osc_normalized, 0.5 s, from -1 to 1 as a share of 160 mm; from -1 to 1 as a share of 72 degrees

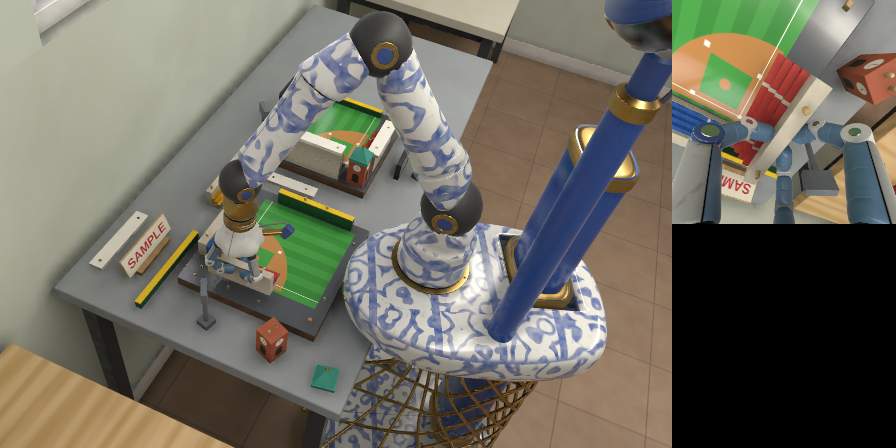R 442 27 926, 1 1 -100, 33 94 2, 19, tips 0 -20 132, 14 9 131, -14 8 131. Base. Camera 358 778 1934, -8 -66 -74, -99 -1 12

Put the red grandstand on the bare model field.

[-0.025, 0.049, -0.115, -0.001, -0.001, -0.030, 0.95, 0.000, 0.000, 0.000, 0.000, 0.000, 0.000, 0.000, 0.000, 0.000, 0.000, 0.000, 0.000]
